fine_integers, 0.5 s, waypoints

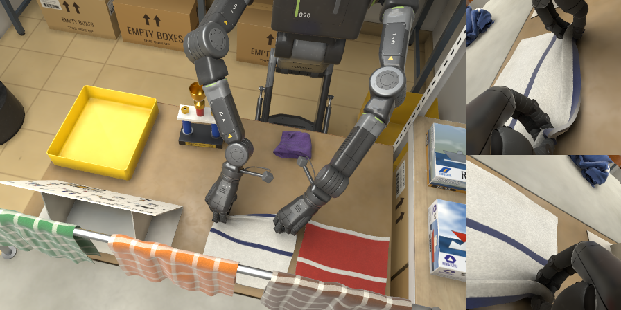R 640 -198 16, 2 0 -100, 94 -35 2, 1, tips 18 42 120, 23 60 124, 6 57 122, -9 40 59, -21 40 53. L 643 -11 16, 1 -1 -100, -64 77 -2, 2, tips 17 -44 119, 24 -61 124, 6 -60 123, -10 -41 59, -22 -41 53. Base. Camera 1158 -102 1173, -53 -8 -84, -16 99 1
64011,-19758,1555,25676,17858,193,131,1753,4220,12018,2321,5985,12380,577,5717,12234,-948,3997,5885,-2107,3951,5343,64322,-1083,1575,-10640,29476,-272,157,1721,-4377,11921,2364,-6091,12388,610,-5978,12278,-993,-4100,5869,-2167,-4075,5330,0,0,0

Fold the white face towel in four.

64607,-20086,1458,25685,17835,186,0,1871,6318,11100,2088,4508,11964,535,4453,11816,-1044,4145,5676,-2127,4109,5126,64741,-1566,1479,-10641,29480,-247,0,1893,-6182,11149,2133,-4507,11905,529,-4655,11831,-994,-4223,5617,-2166,-4168,5130,-17,-11,-2
